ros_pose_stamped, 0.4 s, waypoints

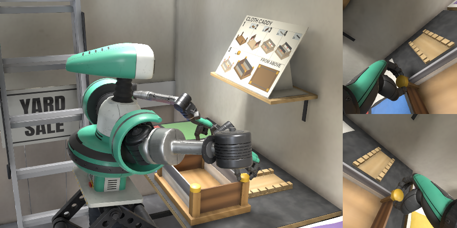R 452 -165 947, 0 0 -100, 100 -1 0, 29, tips 15 25 124, 24 69 125, 6 68 125, -10 42 56, -22 42 51. L 456 156 947, 0 1 -100, -100 1 0, 29, tips 15 -25 124, 24 -68 125, 6 -69 125, -10 -43 56, -22 -42 51. Base. Camera -332 -1276 1660, 38 86 -34, 92 -40 2
right_pose: {position: {x: 0.4524, y: -0.1654, z: 0.9468}, orientation: {x: -0.711, y: -0.703, z: 0.002, w: 0.000}}
right_gripper: {position: 0.0290}
right_thumb: {thumb_x: 0.0146, thumb_y: 0.0248, thumb_z: 0.1241}
right_index: {index_x: 0.0237, index_y: 0.0691, index_z: 0.1254}
right_middle: {middle_x: 0.0056, middle_y: 0.0684, middle_z: 0.1248}
right_ring: {ring_x: -0.0105, ring_y: 0.0424, ring_z: 0.0560}
right_little: {little_x: -0.0221, little_y: 0.0421, little_z: 0.0511}
left_pose: {position: {x: 0.4559, y: 0.1565, z: 0.9466}, orientation: {x: -0.703, y: 0.711, z: 0.004, w: 0.001}}
left_gripper: {position: 0.0289}
left_thumb: {thumb_x: 0.0149, thumb_y: -0.0246, thumb_z: 0.1239}
left_index: {index_x: 0.0243, index_y: -0.0683, index_z: 0.1252}
left_middle: {middle_x: 0.0065, middle_y: -0.0688, middle_z: 0.1250}
left_ring: {ring_x: -0.0099, ring_y: -0.0431, ring_z: 0.0562}
left_little: {little_x: -0.0217, little_y: -0.0416, little_z: 0.0512}
base: {forward: 0.0000, left: 0.0000, turn_left: 0.000}

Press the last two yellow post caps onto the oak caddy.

right_pose: {position: {x: 0.4528, y: -0.1653, z: 0.9458}, orientation: {x: -0.711, y: -0.703, z: 0.003, w: -0.004}}
right_gripper: {position: 0.0139}
right_thumb: {thumb_x: 0.0192, thumb_y: 0.0625, thumb_z: 0.1082}
right_index: {index_x: 0.0209, index_y: 0.0487, index_z: 0.1189}
right_middle: {middle_x: 0.0059, middle_y: 0.0512, middle_z: 0.1180}
right_ring: {ring_x: -0.0107, ring_y: 0.0427, ring_z: 0.0559}
right_little: {little_x: -0.0216, little_y: 0.0421, little_z: 0.0510}
left_pose: {position: {x: 0.4555, y: 0.1569, z: 0.9394}, orientation: {x: -0.703, y: 0.711, z: 0.005, w: 0.000}}
left_gripper: {position: 0.0140}
left_thumb: {thumb_x: 0.0183, thumb_y: -0.0624, thumb_z: 0.1080}
left_index: {index_x: 0.0212, index_y: -0.0479, index_z: 0.1182}
left_middle: {middle_x: 0.0059, middle_y: -0.0489, middle_z: 0.1171}
left_ring: {ring_x: -0.0100, ring_y: -0.0434, ring_z: 0.0561}
left_little: {little_x: -0.0210, little_y: -0.0407, little_z: 0.0518}
base: {forward: -0.0001, left: -0.0001, turn_left: 0.000}
